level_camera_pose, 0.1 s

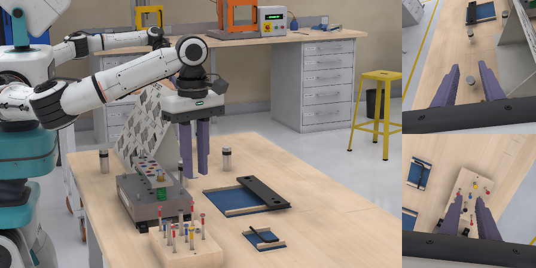R -23 417 1222, 0 100 0, -83 0 -55, 27. L -76 395 2134, 42 58 -70, -89 13 -43, 39. Base. Camera 636, -1 27 96, 100 3 0
R494604556500600500417500445027 L481599784542558430411513457039 B500500500

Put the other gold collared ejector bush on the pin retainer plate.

L482607786544558431414504448039
